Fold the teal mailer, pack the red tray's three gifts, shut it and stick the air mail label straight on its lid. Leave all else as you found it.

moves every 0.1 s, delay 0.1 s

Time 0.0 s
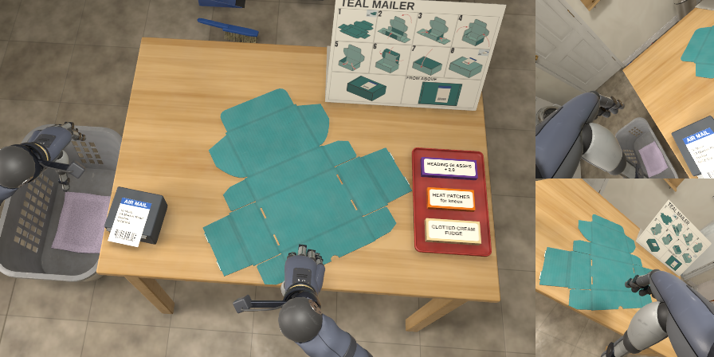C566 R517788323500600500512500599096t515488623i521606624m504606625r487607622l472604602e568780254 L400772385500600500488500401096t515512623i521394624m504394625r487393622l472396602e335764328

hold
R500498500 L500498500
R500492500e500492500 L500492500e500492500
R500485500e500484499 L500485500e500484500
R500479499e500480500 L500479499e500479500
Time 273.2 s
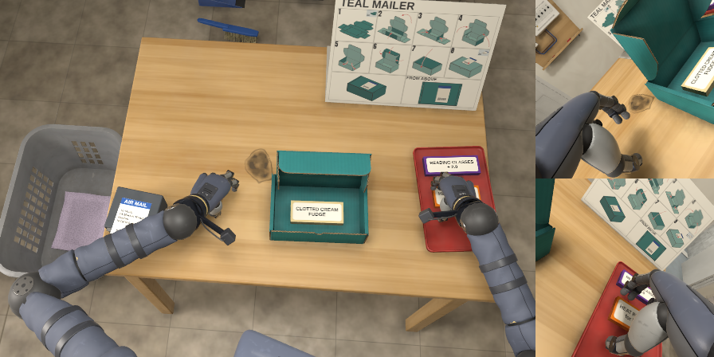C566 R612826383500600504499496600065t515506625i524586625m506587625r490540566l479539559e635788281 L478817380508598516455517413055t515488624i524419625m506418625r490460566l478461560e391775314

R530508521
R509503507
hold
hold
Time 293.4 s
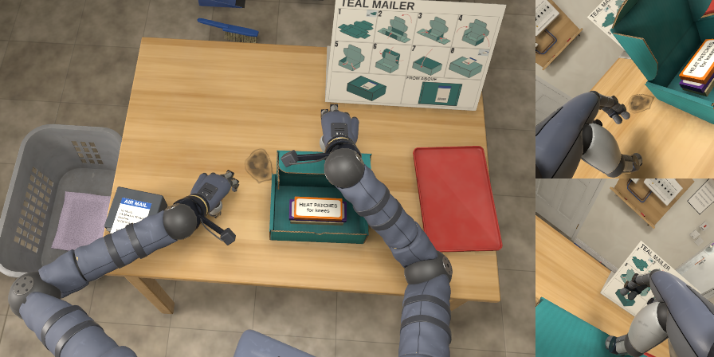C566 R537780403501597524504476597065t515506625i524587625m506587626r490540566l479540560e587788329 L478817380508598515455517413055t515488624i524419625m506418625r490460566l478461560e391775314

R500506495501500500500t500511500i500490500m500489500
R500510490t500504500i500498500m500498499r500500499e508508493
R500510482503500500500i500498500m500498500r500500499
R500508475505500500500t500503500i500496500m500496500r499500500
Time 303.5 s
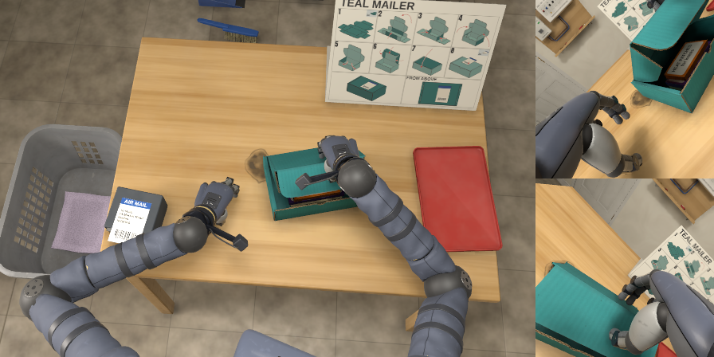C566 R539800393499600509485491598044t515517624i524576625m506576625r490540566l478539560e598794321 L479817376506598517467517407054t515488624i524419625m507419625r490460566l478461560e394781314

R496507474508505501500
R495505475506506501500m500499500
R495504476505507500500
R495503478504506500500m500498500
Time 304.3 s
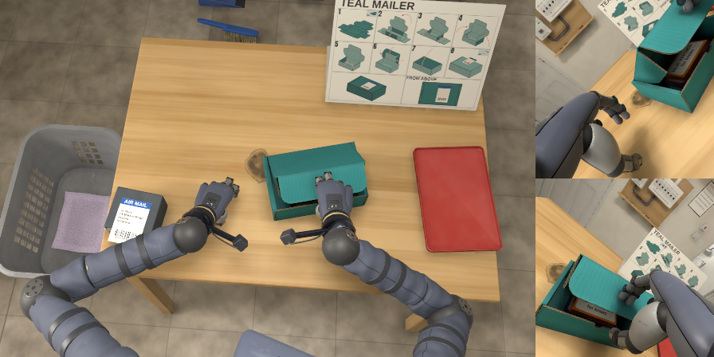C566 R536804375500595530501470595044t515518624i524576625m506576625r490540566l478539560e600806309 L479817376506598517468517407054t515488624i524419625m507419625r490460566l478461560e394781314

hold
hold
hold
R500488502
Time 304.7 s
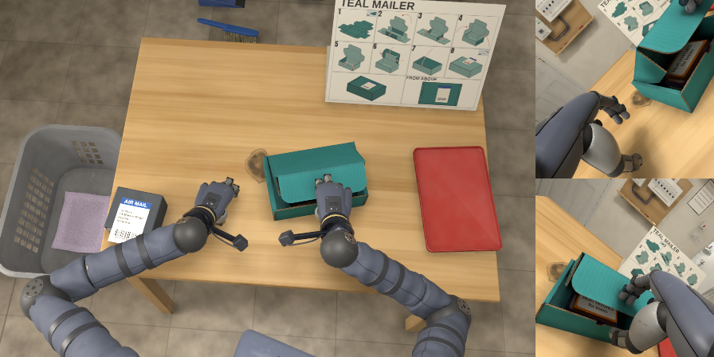C566 R535804374500596529501471596044t515518624i524576625m506576625r490540566l478539560e600806309 L479817376506598517467517407054t515488624i524419625m507419625r490460566l478461560e394781314

R500476504499500500500
R500474510494498499500e492482523
R500478516489496498500e490477526
R500480521484494498500e487474528
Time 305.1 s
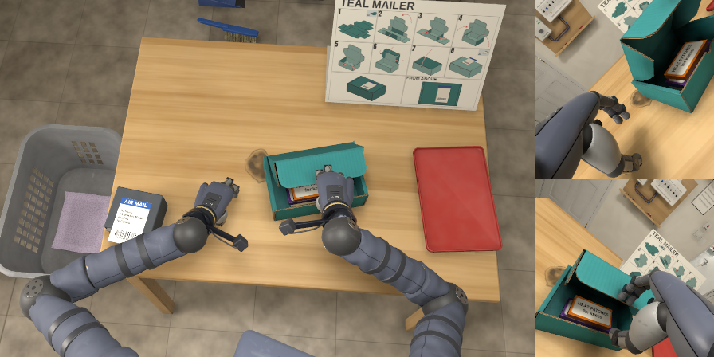C566 R535796377501597523499477597043t515518624i524576625m506576625r490540566l478539560e597802315 L479817376506598517468518407054t515488624i524419625m507419625r490460566l478461560e394781314

R501483524481493498500
R501487530481493499500
R500493536482494499500
R500498539482494498500
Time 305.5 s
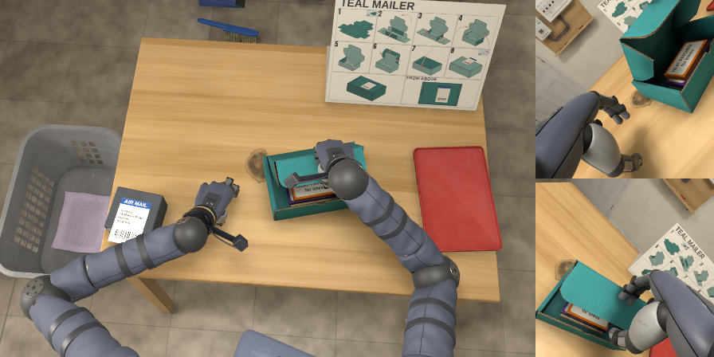C566 R536789388502600496489505599043t515518624i524576625m506576625r490540566l478539560e591790327 L479817376506598517468517407054t515488624i524419625m507419625r490460566l478461560e394781314

R500500537484494498500e481465521
R500500523491497499500e490476512
R501500508498499500500
hold
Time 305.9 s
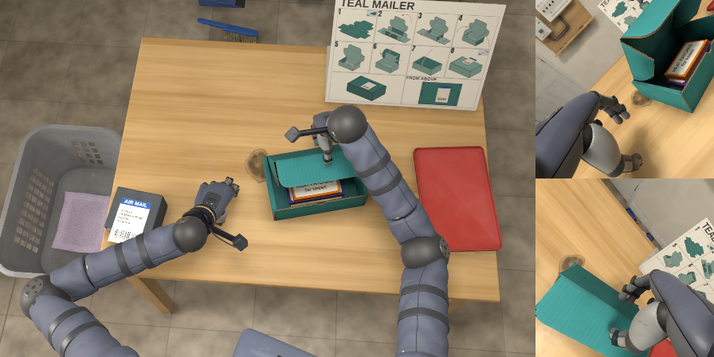C566 R536789400504597476483524595043t515518624i524576625m506576625r490540566l478539560e583777335 L479817376506598517468517407054t515488624i524419625m507419625r490460566l478461560e394781314

hold
hold
hold
R499507500499500500500e503499500
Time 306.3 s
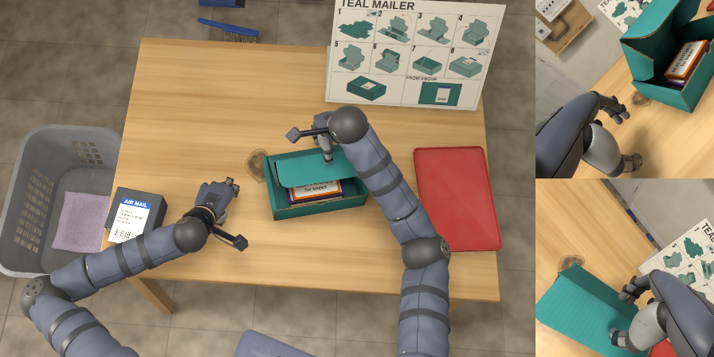C566 R536789400504597477482523596043t515518624i524576625m506576625r490540566l478539560e583777335 L479817376506598517467517407054t515488624i524419625m507419625r490460566l478461560e394781314

R498515499e507500499
R499516496503500500500e511507495
R500515493507501501500
R501513490513500503500
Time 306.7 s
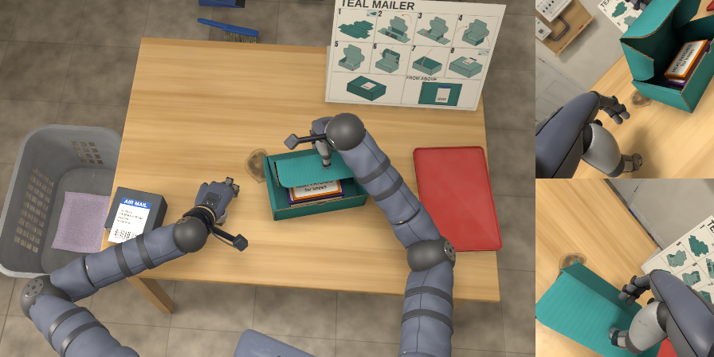C566 R535795399504598479483521596043t515518624i524576625m506576625r490540566l478539560e586778334 L479817376506598517468517407054t515488624i524419625m507419625r490460566l478461560e394781314

R503512489518500504500
R503512488520500504500
R502514489520500504500e519532471
R502515490519500504500e517531469
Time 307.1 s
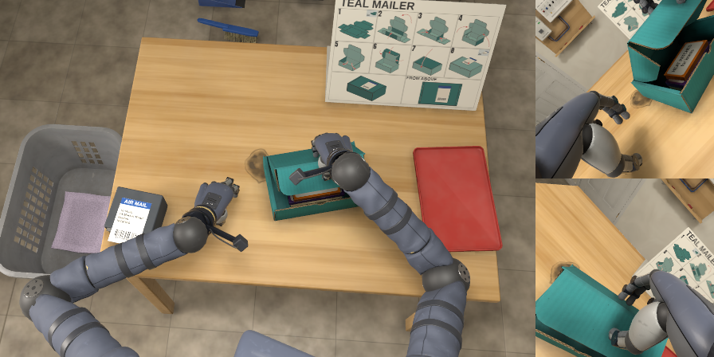C566 R536800395499600506482494598044t515517624i524576625m506576625r490540566l478539560e596789325 L479817376506598517467518407054t515488624i524419625m507419625r490460566l478461560e394781314

R502515491519500504500
R502516493517500503500
R501517496514500503500
R500518498510500502500
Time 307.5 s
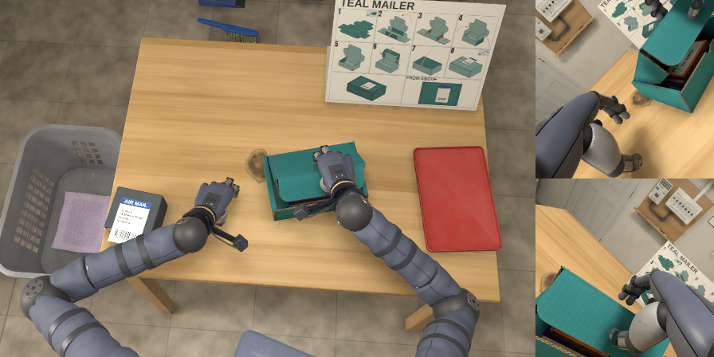C566 R536806392494595532483467593044t515517624i524576625m506576625r490540566l478539560e603801312 L479817376506598517467518407054t515488624i524419625m507419625r490460566l478461560e394781314

R500518500507500501500
R500512501
Rt501502501
hold
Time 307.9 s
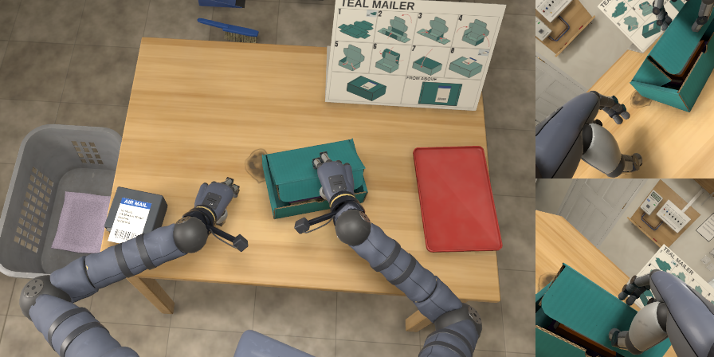C566 R536811392493591540483459590044t515517624i524576625m506576625r490540566l478539560e604806305 L479817376506598517468517407054t515488624i524419625m507419625r490460566l478461560e394781314

hold
hold
hold
Rt500502499
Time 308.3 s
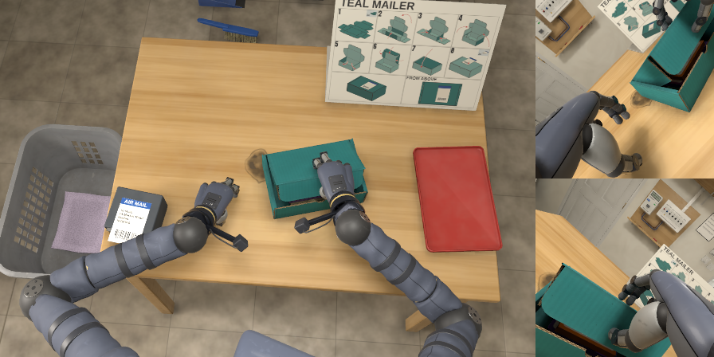C566 R536811392493591540483460590044t515517625i524576625m506576625r490540566l478539560e604806305 L479817376506598517468518407054t515488624i524419625m507419625r490460566l478461560e394781314

R500503503502500500500
R499507505504499501500
R499511504505499501500
R500513501504499501500
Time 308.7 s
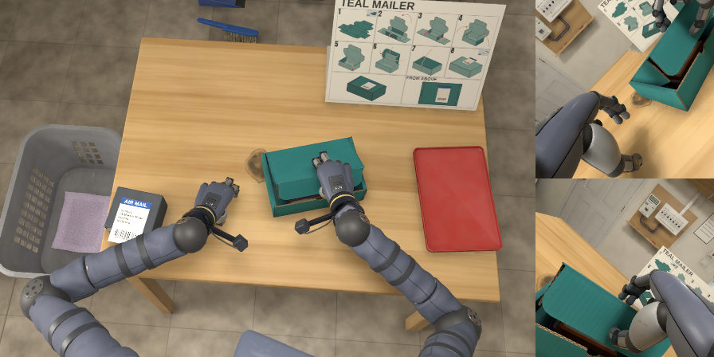C566 R536813393492590543483456588043t515518624i524576625m506576625r490540566l478539560e604807304 L479817376506598517467518407054t515488624i524419625m507419625r490460566l478461560e394781314

R501513498502500501500
R501513496502500501500
R501510496
R501508498
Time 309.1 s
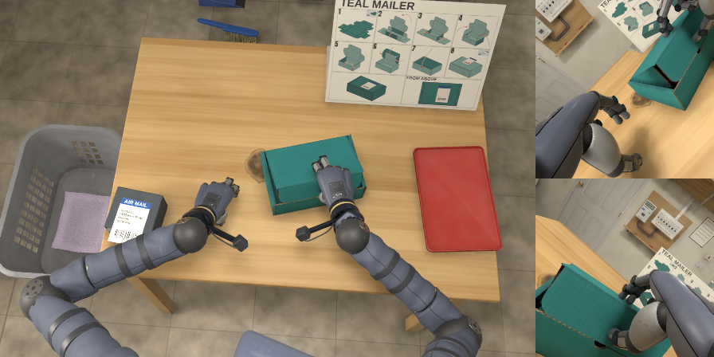C566 R536816392490587548483451586046t515518624i524578626m506578625r490540566l478539560e605810300 L479817376506598517467518407054t515488624i524419625m507419625r490460566l478461560e394781314

Rm500498500
Rt500505499i499495499m500496499r500500499l501500499
Rt500506499m500495499r500500497l501500497
hold
R500505501r500500497
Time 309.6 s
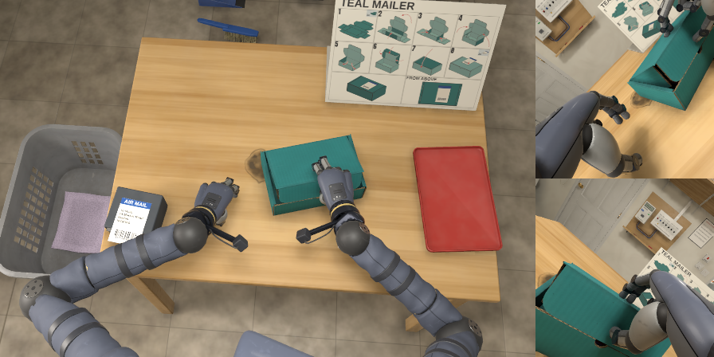C566 R536817392490587548483451585045t515519624i524579625m506580625r490540564l479539558e605810299 L479817376506598517468518407054t515488624i524419625m507419625r490460566l478461560e394781314

Rr500500497l500500498
R500504502i500495500
hold
R500505502r500501499l500501499
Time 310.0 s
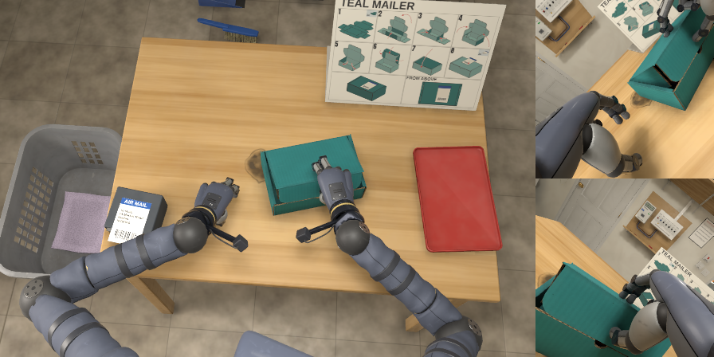C566 R536817392490587548483451586045t515519624i524578625m506579625r490540561l479539555e605810299 L479817376506598517468518407054t515488624i524419625m507419625r490460566l478461560e394781314

R500505502
hold
R500505502
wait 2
R500506502502501500500
R500507502506501501500
R501506501507500502500
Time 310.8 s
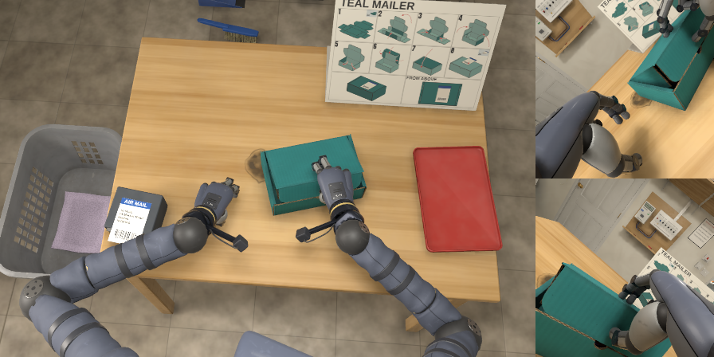C566 R536817392490587549484450585043t515518624i524577625m506577625r490541560l478540555e605811298 L479817376506598517467518407054t515488624i524419625m507419625r490460566l478461560e394781314

R501504500507500502500t501507500i500498500m500499500r500501499
R500504501507500501500
R500504501507500501500i500497500m500498500e500505491
R500504501505500501500t500505500i499496500m500496500e501504493
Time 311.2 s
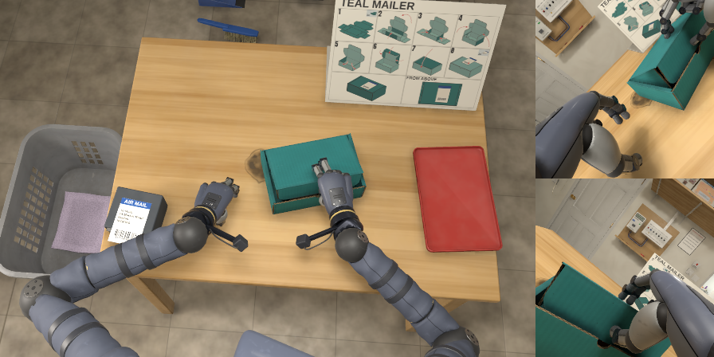C566 R536818393489581558485441579040t515521624i524576625m506576625r490541560l478540555e604814293 L479817376506598517468518407054t515488624i524419625m507419625r490460566l478461560e394781314

R500504500503500501500t500505499i499495499
R500503500t500506499m500496499
Ri500495499
hold
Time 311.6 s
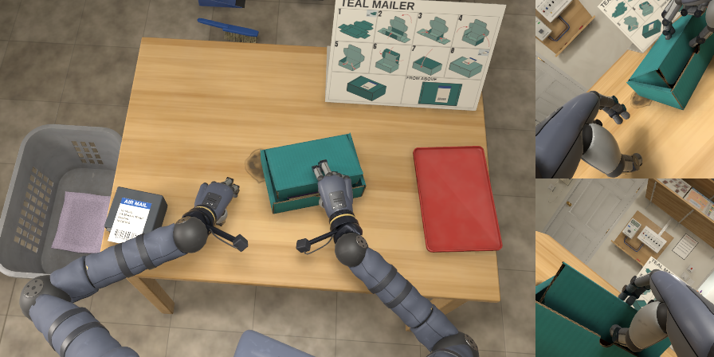C566 R536819393488577562485436576038t515522624i523575625m507575625r490541560l478540555e604815291 L479817376506598517468518407054t515488624i524419625m507419625r490460566l478461560e394781314

Ri500496500
R501501500499500499500t500505499i500497500m500498500
R501503497492499498500t500502500i500499500m500499500
R502504493485499497500t500499500i500501500m500501500
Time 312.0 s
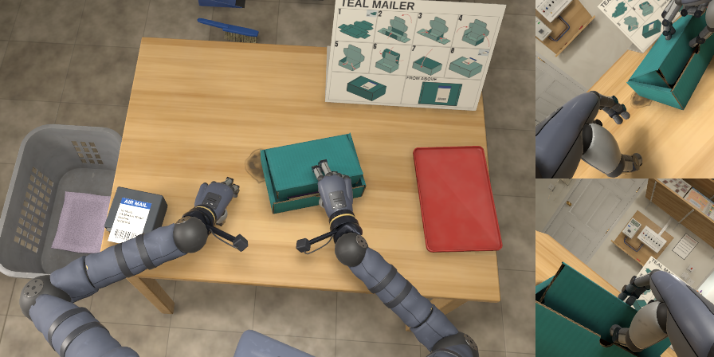C566 R536819393488578562485437576037t515522624i524575625m507575625r490541560l478540555e604815291 L479817376506598517468518407054t515488624i524419625m507419625r490460566l478461560e394781314

R502506490485499497500t500497500i500502500m500502500
R502507490487500497500t500496500i500503500m500502500
R502509492489500497500
R501509495491500498500t500498500
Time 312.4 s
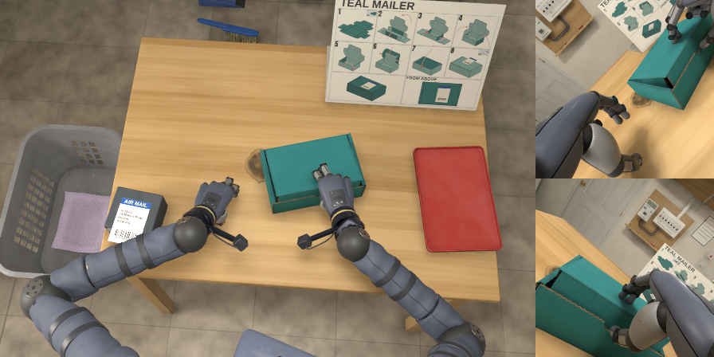C566 R537822389491589545482454587043t515520624i524578625m507579625r490541560l478540555e607811296 L479817376506598517468517407054t515488624i524419625m507419625r490460566l478461560e394781314

R501510497492500499500m500499499
R500510498494500499500m500498499
R500509498i500498500
R500507499m500497499
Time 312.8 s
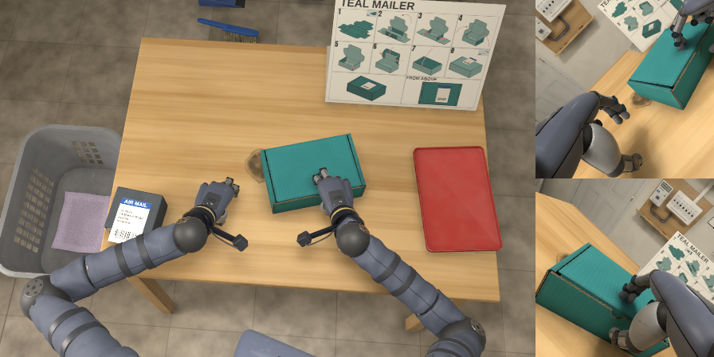C566 R537827387493594534481465592047t515518624i524579625m507580625r490541560l478540555e607810298 L479817376506598517468517407054t515488624i524419625m507419625r490460566l478461560e394781314

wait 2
Ri499498499
hold
Rm499499501
Ri500498500
R501502500i500498500
R501504500i500500501
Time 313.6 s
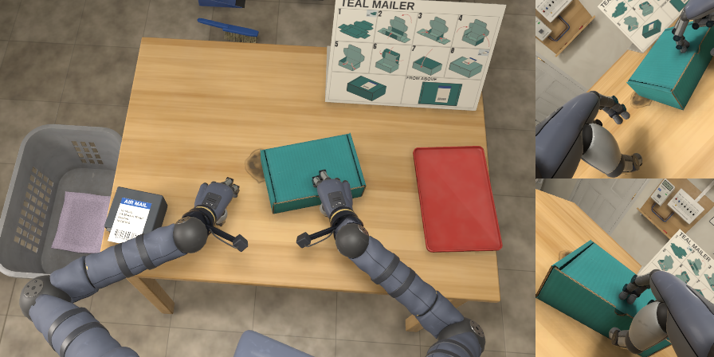C566 R537828386493594534481465592044t515518624i524577625m506578624r490541560l478540555e606810298 L479817376506598517468518407054t515488624i524419625m507419625r490460566l478461560e394781314

R501506499
R500506495499501499500i500501500
R498506490499503499500
R496506482498505500500
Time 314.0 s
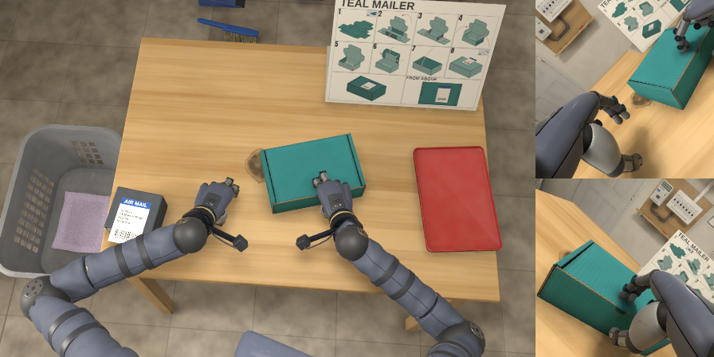C566 R537828385494593535482464592047t515518624i524579625m506582625r490541560l478540555e606810297 L479817376506598517468518407054t515488624i524419625m507419625r490460566l478461560e394781314

R494505476498507500500i500497500m501494500e494509490
R493505473498508500500m501493500e492510490
R493504472498508500500i500496500m501492499
R493505472498507500500m501492499
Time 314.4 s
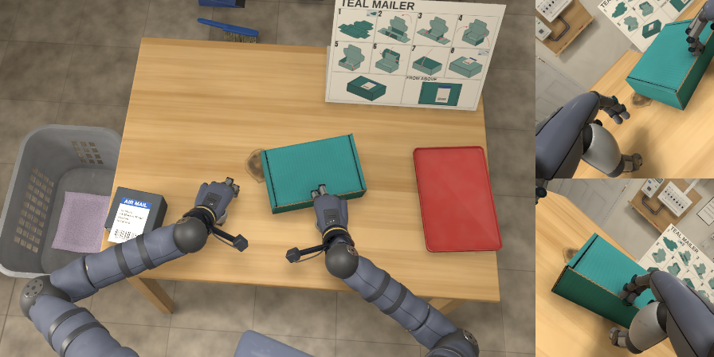C566 R535828375497594535492465593047t515518624i524580625m506581625r490541560l478540555e604814293 L479817376506598517467518407054t515488624i524419625m507419625r490460566l478461560e394781314

R493503474499507500500i500495499m500496499
R494502478499506500500m500501500
R495500484499504500500i500495499
R498500491i500496500
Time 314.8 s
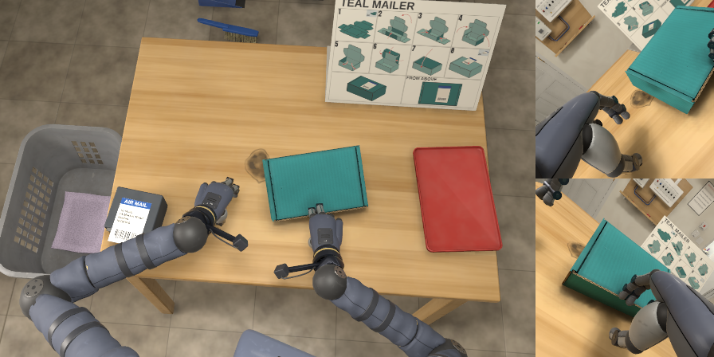C566 R532829365500594534501466594043t515518624i524577625m507576624r490541560l478540555e599819288 L479817376506598517468517407054t515488624i524419625m507419625r490460566l478461560e394781314

R499500497500501499500m500501500
hold
Ri500498500
hold
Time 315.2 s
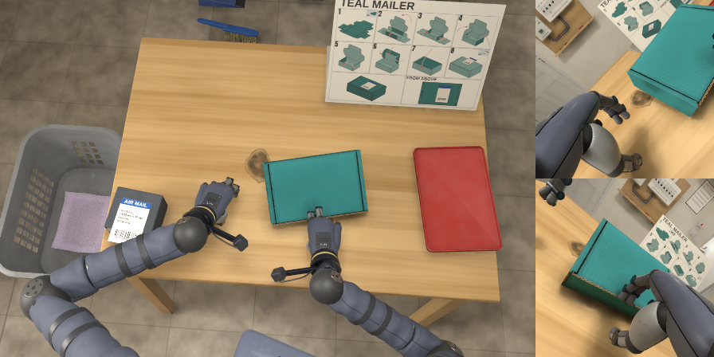C566 R532829364501594534502466594043t515518624i524576625m507577625r490541560l478540555e598820287 L479817376506598517468517407054t515488624i524419625m507419625r490460566l478461560e394781314

R500500502
R499500505i500499500
R499499507
R499499507
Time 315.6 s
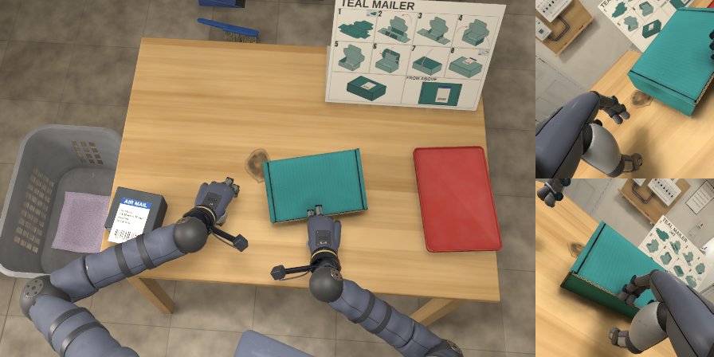C566 R532829365501594535502465594044t515518624i524576625m507577625r490541560l478540555e597820288 L479817376506598517468518407054t515488624i524419625m507419625r490460566l478461560e394781314

R499499507i500499500
R499499508
R499500508
R499500508
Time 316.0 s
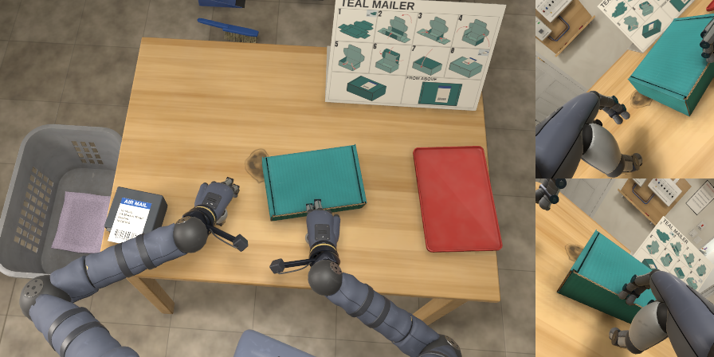C566 R531828368501594534502466594045t515518624i524579625m507577625r490541560l478540555e596820290 L479817376506598517468517407054t515488624i524419625m507419625r490460566l478461560e394781314

R499499507
R499499506i499496500
R500500505i499496500
R500500504
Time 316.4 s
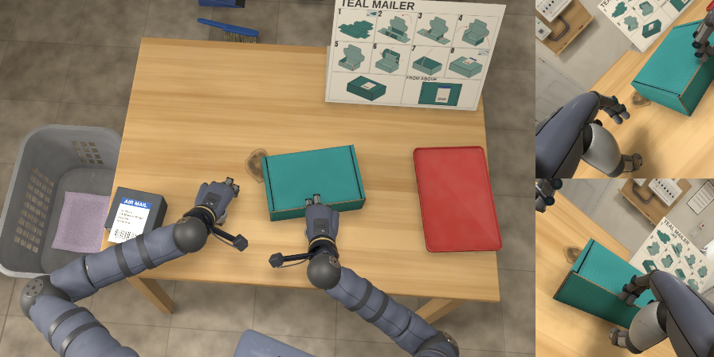C566 R531827371501594534502466594043t515518624i524576625m507576624r490541560l478540555e595819292 L479817376506598517468517407054t515488624i524419625m507419625r490460566l478461560e394781314

R500500503
Rm500502501
Rm500503501
Ri500501500m500504501
R500499501t500504500i500496500m499499501r500499506l500499505 L496500498501500499500t500495500i500504500m499504500
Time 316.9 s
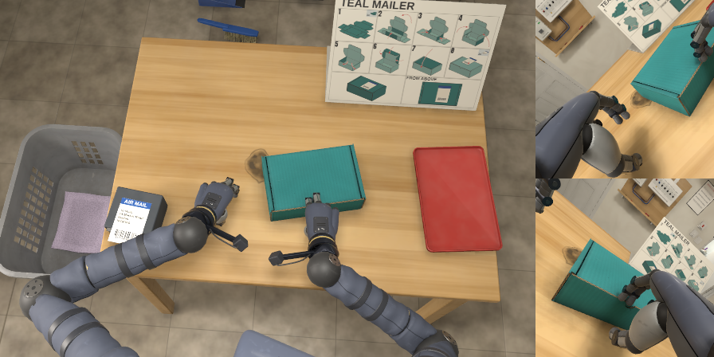C566 R531827372501594534502466594042t515518624i523575625m507575624r490541560l478540555e595819293 L479817376506598517467518407054t515488624i524419625m507419625r490460566l478461560e394781314

R502491502500498500500t500503500i500499500m500500501e505495507 L477498488509501496500t500488500i500511500m499511500
R506482504499495500500t501507499i500497500m500497500r500499503l501499502e511490510 L458496476517502493500t500488499i500506500m500505499r500499499l501500499
R515480509498488500500t501511498i500495499m500494499r500500497l501500497e526482508 L454494471518502493500t500499500i500502500m500502500r500499500l501500500
R525484514498481499500t501510498r500500497l501501497e541473505 L459494473517502494500t500499500i500501500m500501500
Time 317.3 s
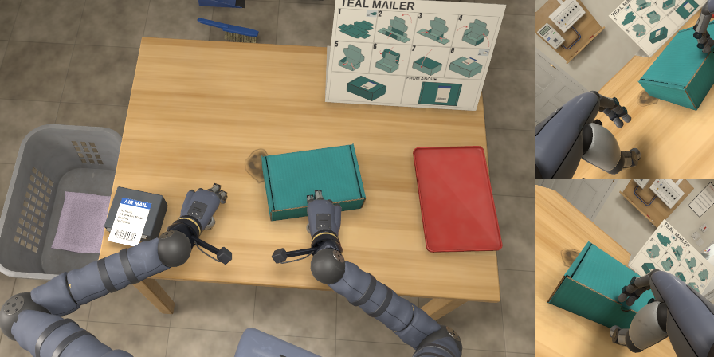C566 R532824373500594534499466594037t515521624i523573625m506575625r490540565l478539559e597817295 L470816372511595529468531411037t515479624i524427625m506427625r490460566l479461560e383777300

R530487518497479499500t500498501i500500501m500501501r500500502l500500502 L465496478515502494500t501484496i499510498m500510498r500500499l500500499
R528489517497480500500t499493502i500503501m500501501r500500502l500500503 L471497482512502495500t500497500i500505500m500504500r500500501l500500501
R524490515498482500500r500500502l500500502 L473498484511502496500t501488498i500506499m500506499r500500499l500500499
R521491513498483500500r500500502l500500501 L473499485511502496500t499507502i501498501m500498502r500500501l500500501
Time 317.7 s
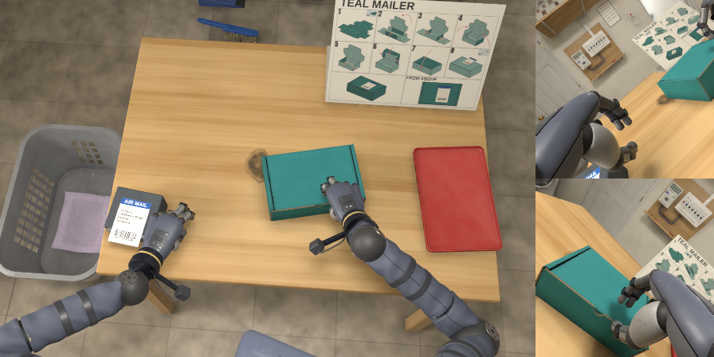C566 R543818380492596529471470591031t515525624i523571626m506572625r490540564l479539559e614805297 L454814363520585549469553421022t516469622i523432624m506432624r490460565l479461559e372761278

R522491513498483500500t500499500 L473498485511502496500
R526492514498483499500 L472497484511501496500
R529492514498482499500e515478502 L471497482512502495500m500499500
R530492513498480499500e510482504 L471497482513502494500
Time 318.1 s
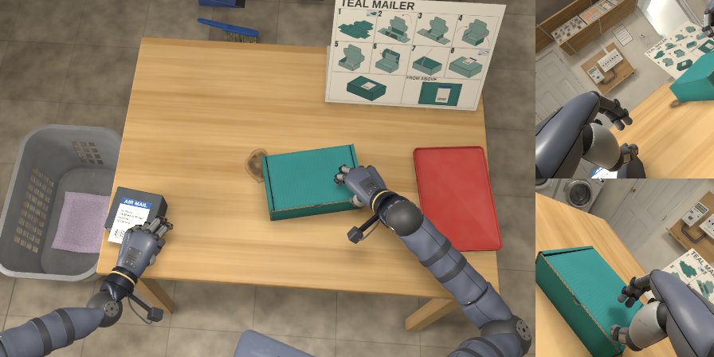C566 R553814385487596523448473581034t515522625i523572625m506571625r490540566l479539559e625793297 L442813356526574562471567432030t515475624i524431625m506430626r490460566l478461560e370746271

R537495512498477498500e507483505 L481498487509502496500
R547497512498473497500e502486509 L493499495
R553498512498471498500e495488517
R552498512498470498500e488487526
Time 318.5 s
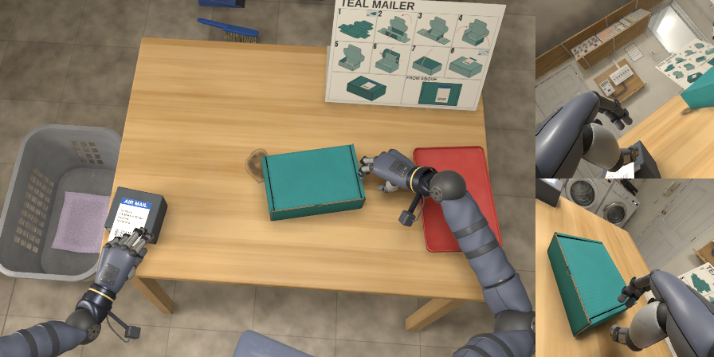C566 R570811390483598515423478560034t515522624i523572625m506571625r490540566l479539559e628785300 L433811351532564570473577441031t515476624i524431625m506430625r490460566l478461560e371741269

R547498510499472497500e484484531
R542499509499476497500e481480534
R535499507499480497500e480478533
R520500504499488498500e486484521
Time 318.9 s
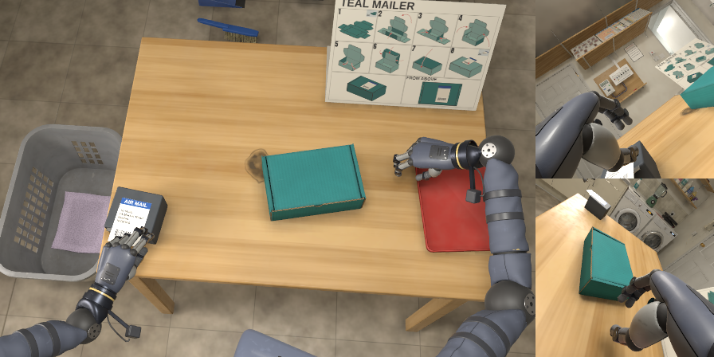C566 R591810394482598505405481525035t515522624i523572625m506571625r490540566l479539559e622778312 L434811351531565570473576441031t515476624i524431625m506430625r490460566l478461560e371741270

hold
hold
hold
R500500500 B502500506
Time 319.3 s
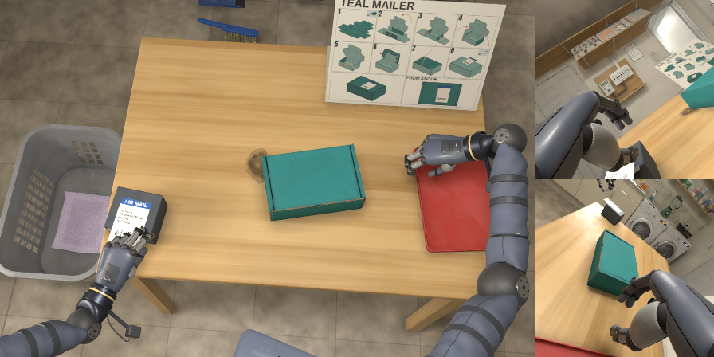C566 R597810395482598503403482515035t515522624i523572625m506571625r490540566l479539559e618774318 L434811351531565570473576441031t515476624i524431625m506430625r490460566l478461560e371741270

B505500521
R499500501 B509500539
R497500501 L498501500 B513501551
R497500501 B514501554
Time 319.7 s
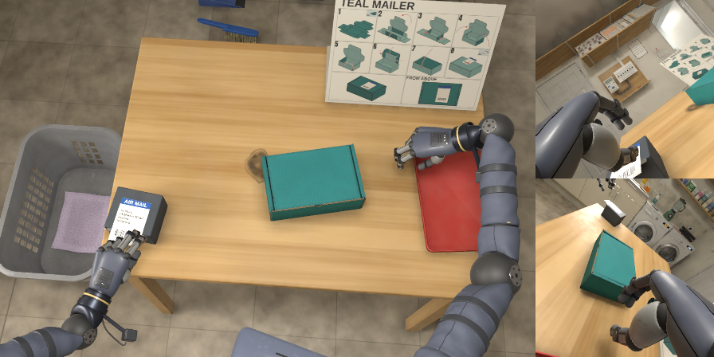C566 R588810402482598502402482509035t515522624i523572625m506571625r490540566l479539559e614774326 L428811349527565571477576440031t515476624i524431625m506430625r490460566l478461560e369741263

B512501547
B508500532
B504500514
R503500498 L502499500
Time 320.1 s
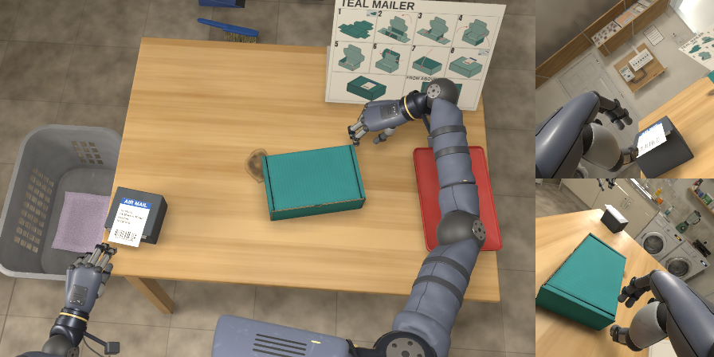C566 R564810417483599499402483495035t515522624i523572625m506571625r490540566l479539559e601774345 L413812342517565574486576437031t515476624i524431625m506430625r490460566l478461560e368741249

R503500499
hold
hold
hold
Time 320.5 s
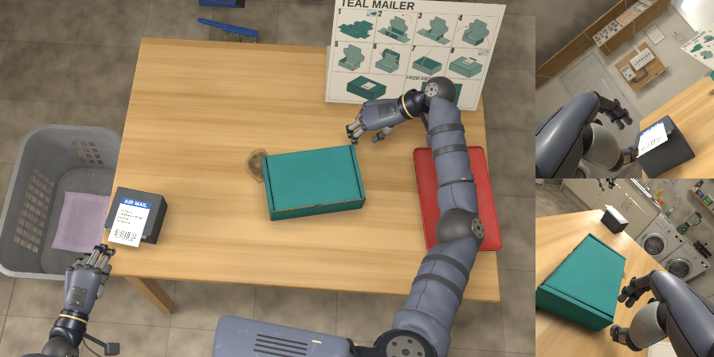C566 R564810417483598499402483495035t515522624i523572625m506571625r490540566l479539559e601774346 L413811342517565575486576437031t515476624i524431625m506430625r490460566l478461560e368741249

hold
hold
L500515504507500499500
L500529508513499497500
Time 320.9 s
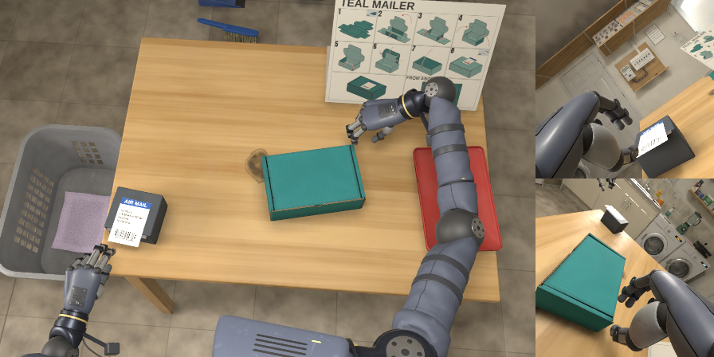C566 R564810417483598499402483495035t515522624i523572625m506571625r490540566l479539559e601774346 L413812342517563576486577438031t515476624i524431625m506430625r490460566l478461560e368741249

L501530512512499497500
L503524514509500498500
L505517515506500499500
L504512516504500499500
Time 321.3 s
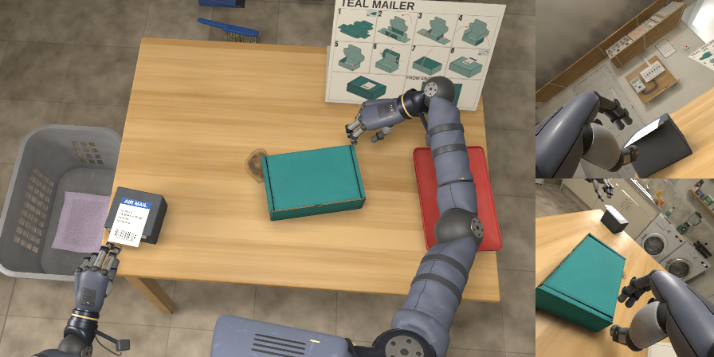C566 R564810418483599499402483495035t515522624i523572625m506571625r490540566l479539559e601774346 L414823348519549585489587452031t515476624i524431625m506430625r490460566l478461560e368762253

L503507516
L503504515
L503502515
L503501514
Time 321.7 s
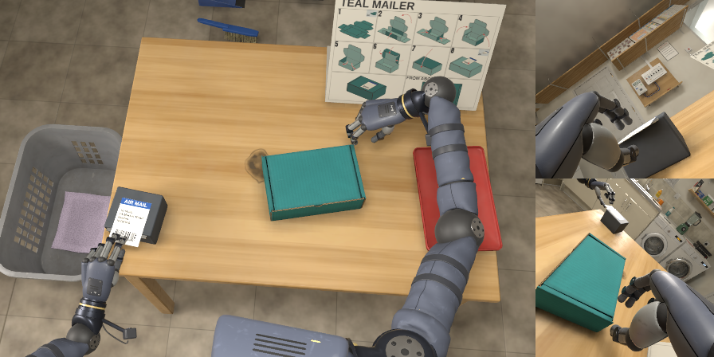C566 R564810418483599499402483495035t515522624i523572625m506571625r490540566l479539559e601774346 L416826355519547586490588454031t515476624i524431625m506430625r490460566l478461560e370771256

L502500508
hold
hold
Lt500495500i500504500m500504500
Lt500494500i500505500m500505500
